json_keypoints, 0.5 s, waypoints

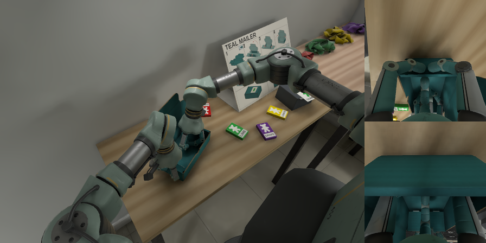R 542 -87 4, -5 25 -97, -95 28 12, 3, tips 0 -9 132, 9 2 131, -9 5 133. L 499 44 39, 3 -6 -100, 73 68 -2, 12, tips 0 15 131, 10 -3 130, -13 -9 120. Base. Camera 201 252 675, 49 -46 -74, -71 -70 -4
{"right": {"points": [547.2, -117.5, 119.7, 552.6, -90.7, 2.3, 530.5, -84.2, 5.1], "thumb": [0.0, -9.0, 132.0], "index": [9.3, 1.7, 131.3], "middle": [-8.9, 5.3, 132.7]}, "left": {"points": [496.3, 51.5, 159.1, 510.8, 54.7, 39.0, 487.7, 33.2, 39.8], "thumb": [0.0, 15.1, 131.4], "index": [10.1, -2.6, 129.7], "middle": [-13.2, -8.6, 120.0]}, "base": [0.0, 0.0, 0.000]}

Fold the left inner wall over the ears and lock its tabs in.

{"right": {"points": [546.1, -118.2, 107.4, 557.2, -93.0, -10.9, 521.0, -82.4, -6.0], "thumb": [0.0, -12.0, 134.0], "index": [23.4, 16.2, 142.5], "middle": [-8.6, 5.3, 132.3]}, "left": {"points": [497.5, 51.9, 151.8, 509.7, 55.3, 31.7, 489.1, 35.9, 32.3], "thumb": [0.0, 12.2, 129.8], "index": [8.0, -4.1, 128.5], "middle": [-12.9, -7.2, 129.5]}, "base": [0.0, -0.1, 0.000]}
